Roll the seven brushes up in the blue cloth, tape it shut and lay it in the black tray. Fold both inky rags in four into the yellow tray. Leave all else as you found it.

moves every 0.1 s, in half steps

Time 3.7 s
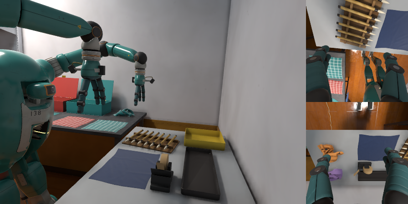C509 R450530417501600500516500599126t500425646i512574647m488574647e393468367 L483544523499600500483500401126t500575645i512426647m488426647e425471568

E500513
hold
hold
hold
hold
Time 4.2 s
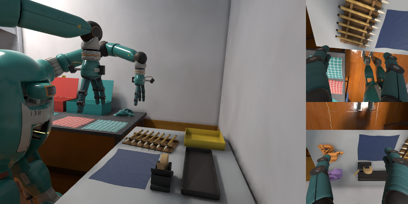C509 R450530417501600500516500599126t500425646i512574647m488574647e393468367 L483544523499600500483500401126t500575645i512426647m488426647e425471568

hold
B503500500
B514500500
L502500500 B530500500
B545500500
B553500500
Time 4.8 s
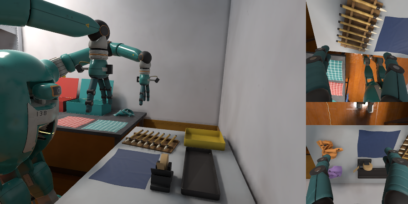C509 R460529415501600500516500599126t500425646i512574647m488574647e404468366 L493543521500600500483500401126t500575645i512426647m488426647e436471566

B554500500
B547500500
B534500500
B517500500
hold
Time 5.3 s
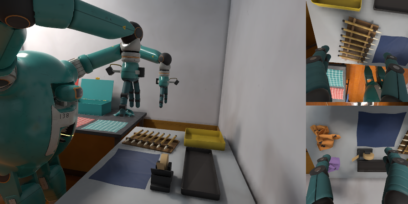C509 R483530411500600500516500599126t500425646i512574647m488574647e426468362 L517544518499600500483500401126t500575645i512426647m488426647e457471562

hold
hold
hold
hold
hold
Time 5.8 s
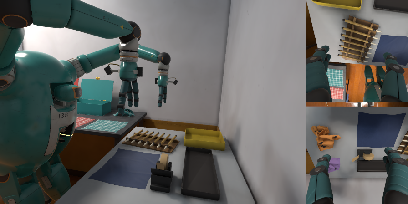C509 R482530412501600500516500599126t500425646i512574647m488574647e425468362 L515544518499600500483500401126t500575645i512426647m488426647e457471563

hold
hold
hold
hold
E499510
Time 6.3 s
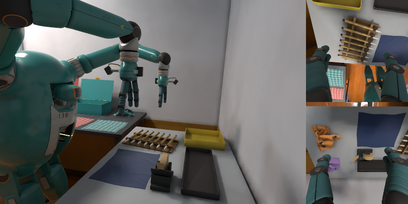C509 R482530412501600500516500599126t500425646i512574647m488574647e425468362 L515544518499600500483500401126t500575645i512426647m488426647e457471563

E498535
E496568
E495599
E494617
E494618
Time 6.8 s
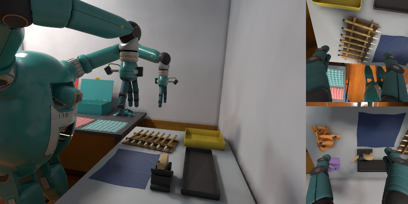C509 R482530412501600500516500599126t500425646i512574647m488574647e425468362 L515544518499600500483500401126t500575645i512426647m488426647e457471563

E495599
E496565
hold
hold
hold
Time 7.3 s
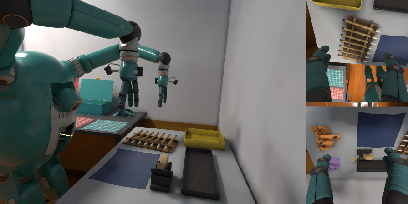C509 R482530412501600500516500599126t500425646i512574647m488574647e425468362 L515544518499600500483500401126t500575645i512426647m488426647e457471563

hold
hold
hold
L496502502500496500500t500497500i500503500m500503500
L490506502500490500500t500489500i500511500m500511500
L482512507500480500500t500488500i500512500m500512500
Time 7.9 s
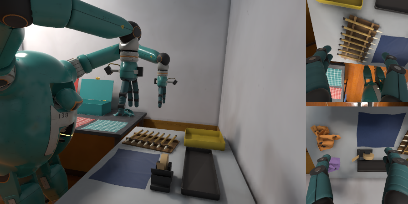C509 R482530412501600500516500599126t500425646i512574647m488574647e425468362 L514545518499600500489500401118t500568646i512433647m488433647e456471563

L476516509500474500500t500490500i500511500m500511500
L470520509500470500500t500492500i500511500m500511500
L468520509500466500500t500494500i500511500m500511500
L468522511500466500500t500494500i500511500m500511500
L470522511500466500500t500494500i500511500m500511500
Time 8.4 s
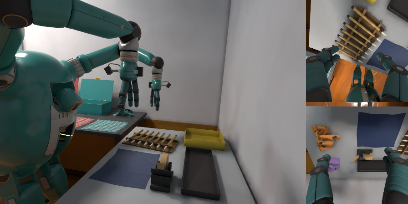C509 R482530412501600500516500599126t500425646i512574647m488574647e425468362 L506550521500600500518500402089t500556646i512450647m488450647e453470569

L468522511500466500500t500493500i500511500m500511500
L468520511500466500500t500492500i500511500m500511500e483492517
L468520509500466500500t500492500i500512500m500512500
L468520509500466500500t500491500i500512500m500512500
L468524511500466500500t500491500i500512500m500512500
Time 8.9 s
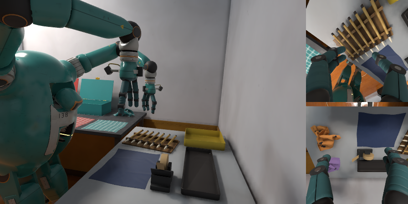C509 R482530412501600500516500599126t500425646i512574647m488574647e425468362 L497556524500600500549500413061t500545646i512467647m488467647e449469573

L468522511500466500500t500491500i500512500m500512500
L468520511498466500500t500489500i500513500m500513500
L468520511498466500500t500488500i500506500m500506500
L468522511500466500500t500487500i500505500m500505500
L468522511500466500500t500487499e489512519
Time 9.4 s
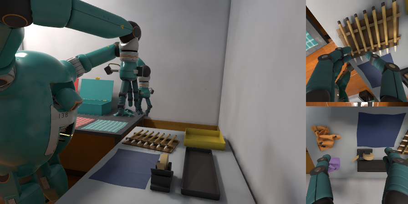C509 R482530412501600500516500599126t500425646i512574647m488574647e425468362 L489562527500600500574500432032t500528646i512479647m488479647e445470578

L470520509500466500500t500496499i500506499m500506499e487514523
L470520511500466500500t500487495i500512496m500512496e489510517
L470522511500468500500t500497499i500502499m500502499
L472524509500470500500t500489497i500505498m500505498
L478528509500476500500t500502502i500494502m500494502e495518514
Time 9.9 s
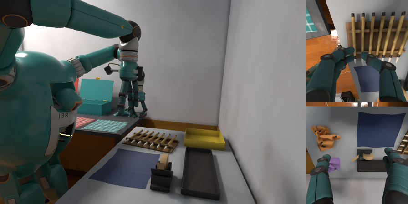C509 R482529412501600500516500599126t500425646i512574647m488574647e425468362 L481568530500600500590500457012t500516643i512487645m488487645e442473583

L484534507500482500500e501524512
L492540504
L498542500
L500540500
L500538500
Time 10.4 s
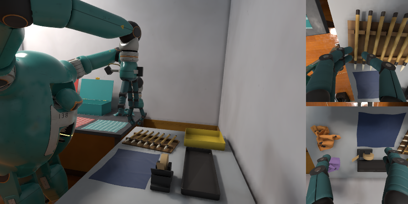C509 R482530412501600500516500599126t500425646i512574647m488574647e425468362 L479578531500600500593500462021t500520645i512481647m488481647e444478583

L500528500
L500518500
hold
L500502500
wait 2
L500506500
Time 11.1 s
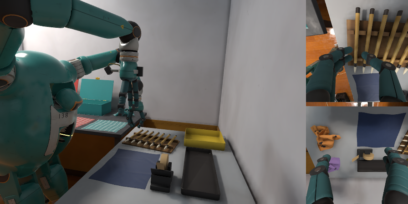C509 R482530412501600500516500599126t500425646i512574647m488574647e425468362 L480582531500600500593500462021t500520645i512481647m488481647e446480582

L498514500
L498524500
L498530500
L498532500
L498532500
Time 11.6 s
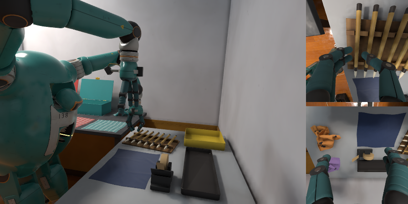C509 R482530412501600500516500599126t500425646i512574647m488574647e425468362 L479588531500600500593500462021t500520645i512481647m488481647e448483581

L498530500
L498526502
L500518500
L500510500e502514502
L500504500e498512506
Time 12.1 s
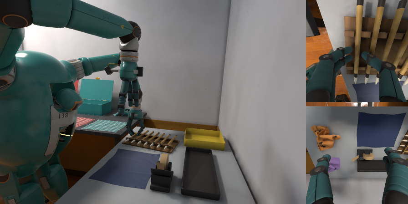C509 R482530412501600500516500599126t500425646i512574647m488574647e425468362 L479594531500600500593500462021t500520645i512481647m488481647e450486580

hold
hold
Lt500497500i500504500m500504500
Lt500496500i500505500m500505500
Li500505500m500505500
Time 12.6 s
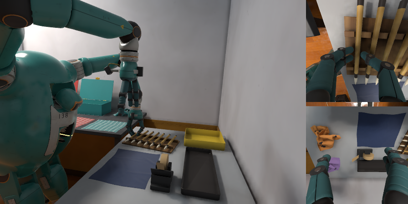C509 R482530412501600500516500599126t500425646i512574647m488574647e425468362 L479594531500600500593500462017t500518645i512484647m488484647e450487581

Lt500496500i500505500m500505500
Lt500496501i500505500m500505500
Lt500496501i500505500m500505500
Lt500499500i500501500m500501500
Lt500496497i500503498m500503498
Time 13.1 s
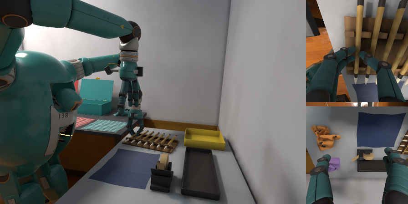C509 R482530412501600500516500599126t500425646i512574647m488574647e425468362 L479594531500600500593500462009t500514646i512488647m488488647e450487581

Lt500492496i500506497m500506497
Lt500489495i500508496m500508496
hold
Lm500508497
hold
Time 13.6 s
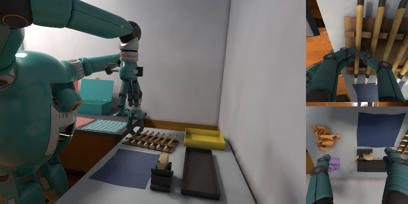C509 R482530412501600500516500599126t500425646i512574647m488574647e425468362 L479594531500600500593500462006t500513645i512490646m488490646e450487581

hold
L500494500
L500486500
L502476498t500494498i500505499m500505498
L502468494t500502501i500500501m500500501
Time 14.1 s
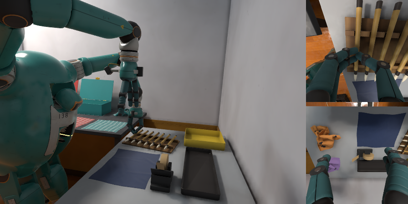C509 R482530412501600500516500599126t500425646i512574647m488574647e425468362 L479590531500600500593500462000t500506642i512495644m488495644e449486582

L499468480500498500500t500502501i500500501m500500501
L497476466t500503503i500499502m500499502
L499488470500498500500t500501503i500501502m500502502
Lt500500502i500502501m500502501
Lt500497500
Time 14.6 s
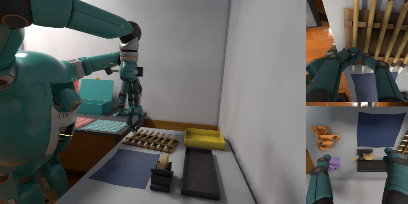C509 R482530412501600500516500599126t500425646i512574647m488574647e425468362 L478586525500600500593500463000t500508645i512494647m488495647e450484580

Lt500496499i500503499m500503499
L500500500t500493497i500505498m500506497
L500500498t500490495i500508496m500509496
L500500496t500495498i500505498m500505498
L500502494t500499500i500501500m500501500
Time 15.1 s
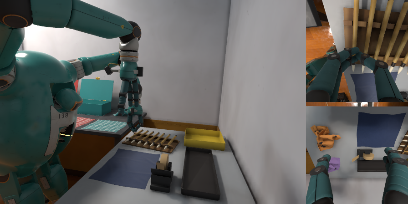C509 R482530412501600500516500599126t500425646i512574647m488574647e425468362 L478586525500600500593500464000t500505644i512497646m488498646e450484579

L500502494
L500502494
L500500494
L500500492
L500502492
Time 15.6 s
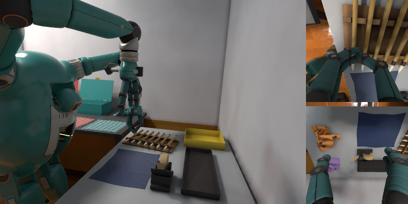C509 R482530412501600500516500599126t500425646i512574647m488574647e425468362 L478586523500600500593500463000t500506645i512496646m488497646e452484578

L500502494
L500502494500498500500
L500502492
L500502492
L500500494
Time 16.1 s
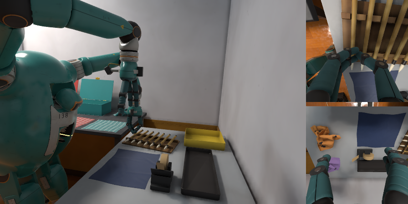C509 R482530412501600500516500599126t500425646i512574647m488574647e425468362 L478587521500600500593500464000t500506645i512496646m488497646e453484577

L500500494
L500502494
L500502492
L500502492
L500500494
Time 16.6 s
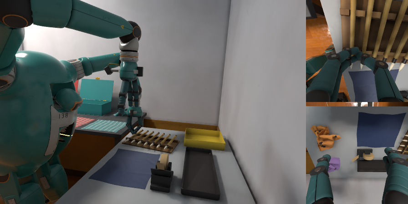C509 R482530412501600500516500599126t500425646i512574647m488574647e425468362 L478587519500600500593500464000t500506645i512496646m488497646e454484575

L500500494
L500502494
L500502494
L500502494500498500500
L500500492
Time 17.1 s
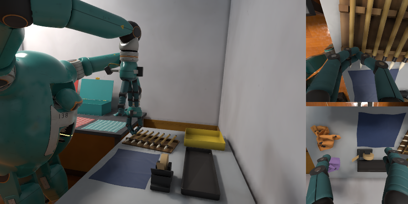C509 R482530412501600500516500599126t500425646i512574647m488574647e425468362 L478588517500600500594500465000t500506645i512496646m488497646e455485574

L500502492
L500502494
L500502494
L502500494
L502500492
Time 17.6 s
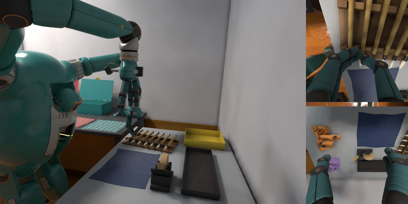C509 R482530412501600500516500599126t500425646i512574647m488574647e425468362 L478588516500600500594500465000t500506645i512496646m488497646e456485573

L500502492
L500502494
L500500494
L500500492
L500502492
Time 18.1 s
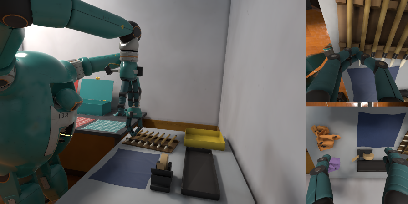C509 R482530412501600500516500599126t500425646i512574647m488574647e425468362 L478588514500600500594500465000t500506645i512496646m488497646e457485571

L500502494500498500500
L500500494
L500500494
L500502492
L500502492
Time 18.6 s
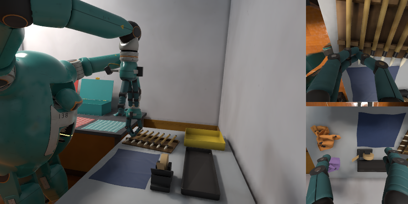C509 R482530412501600500516500599126t500425646i512574647m488574647e425468362 L478589512500600500594500466000t500506645i512496646m488497646e458486570

L500502494
L500502494
L500502494
L500500492
L500500492
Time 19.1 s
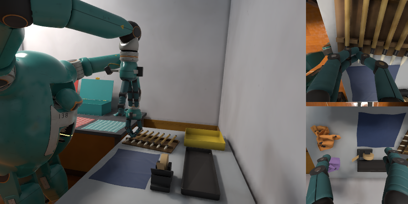C509 R482530412501600500516500599126t500425646i512574647m488574647e425468362 L478589510500600500594500466000t500506645i512496646m488497646e459486568

L500502494
L500502494
L500502494500498500500
L500500494
L500500494
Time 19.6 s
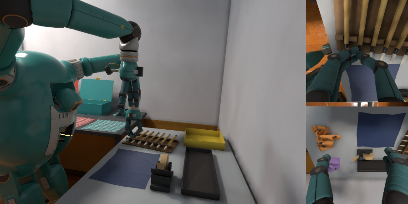C509 R482530412501600500516500599126t500425646i512574647m488574647e425468362 L478589508500600500594500467000t500506645i512496646m488497646e460487567

L500502492
L500502492
L500502494e504496492
L500500494e504494492
L500500492
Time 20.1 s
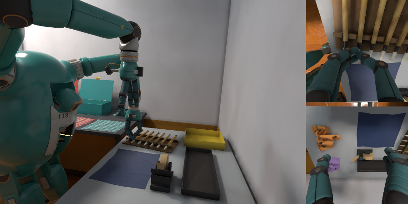C509 R482530412501600500516500599126t500425646i512574647m488574647e425468362 L478590507500600500594500467000t500506645i512496646m488497646e461486565

L500502492
L500502494
L500502494
L500502492
L500500492
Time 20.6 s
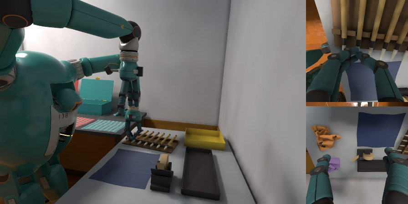C509 R482529412501600500516500599126t500425646i512574647m488574647e425468362 L477590505500600500594500467000t500506645i512496646m488497646e462487563

L500500494500498500500
L500502494
L500502494
L500502494
L500500492
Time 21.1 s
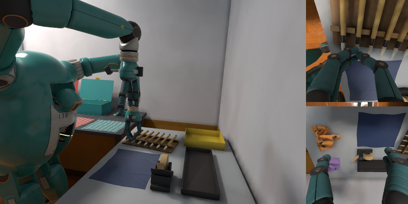C509 R482530412501600500516500599126t500425646i512574647m488574647e425468362 L477590503500600500595500468000t500506645i512496646m488497646e463487562

L500502492
L500502494
L500502494
L500500492
L500500492
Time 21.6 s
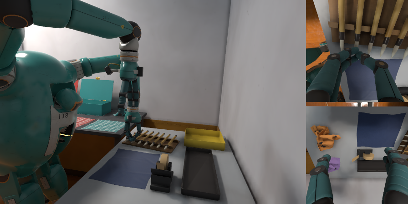C509 R482530412501600500516500599126t500425646i512574647m488574647e425468362 L477591501500600500595500467000t500506645i512496646m488497646e464487560

L500500494
L500502494
L500502494
L500502492498498500500
hold
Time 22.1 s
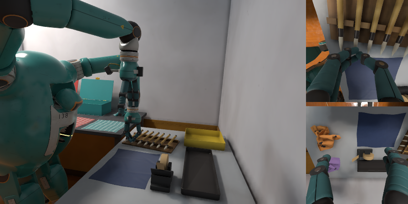C509 R482530412501600500516500599126t500425646i512574647m488574647e425468362 L477591499500600500595500468000t500506645i512496646m488497646e465488559

L500500498500500500500
hold
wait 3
L500500498
L500502494
L500502492
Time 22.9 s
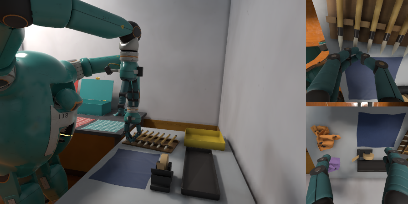C509 R482530412501600500516500599126t500425646i512574647m488574647e425468362 L477591498500600500595500468000t500506645i512496646m488497646e465488558

L500502494
L500500494
L500500494
L500502494500498500500
L500502492
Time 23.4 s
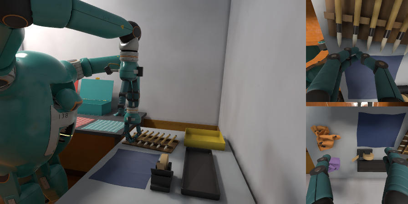C509 R482530412501600500516500599126t500425646i512574647m488574647e425468362 L477592497500600500595500469000t500506645i512496646m488497646e466489557

L500502492
L500502494
L500502494
L500500494
L500500494
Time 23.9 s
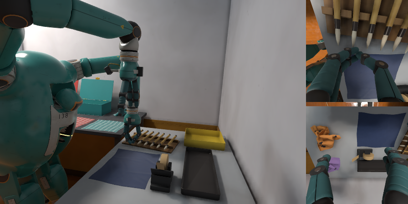C509 R482530412501600500516500599126t500425646i512574647m488574647e425468362 L477592495500600500595500469000t500506645i512496646m488497646e467489555

L500502492
L500502492
L500502494
L500500494
L500500494
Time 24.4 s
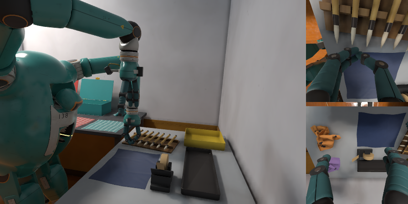C509 R482530412501600500516500599126t500425646i512574647m488574647e425468362 L477592493500600500595500469000t500506645i512496646m488497646e467490553

L500502492500498500500
L500502492
L500502494
L500500494
L500502494
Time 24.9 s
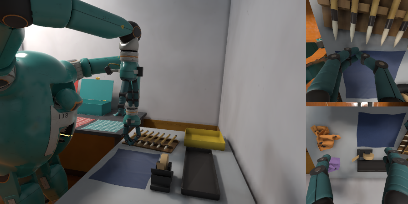C509 R482530412501600500516500599126t500425646i512574647m488574647e425468362 L477593491500600500595500470000t500506645i512496646m488497646e468490552

L500502492
L500502492
L500500494
L500500494
L500502494
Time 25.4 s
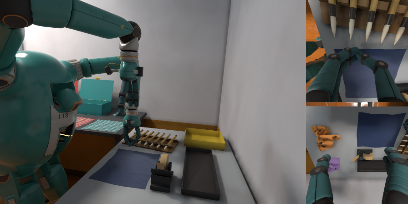C509 R482530412501600500516500599126t500425646i512574647m488574647e425468362 L477593489500600500595500470000t500506645i512496646m488497646e468491550

L500502494e502496490
L500502494
L500500492500498500500
L500502492
L502500492
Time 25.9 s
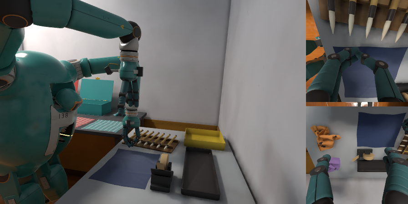C509 R482530412501600500516500599126t500425646i512574647m488574647e425468362 L477593487500600500596500470000t500506645i512496646m488497646e469490548

L500500494
L500502494
L500502494
L500502492
L500502492
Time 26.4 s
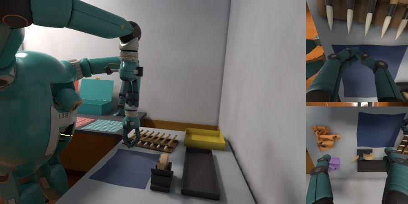C509 R482530412501600500516500599126t500425646i512574647m488574647e425468362 L477594486500600500596500470000t500506645i512496646m488497646e470491546

L500502494
L500500494
L500500494
L500502494
L500502494500498500500
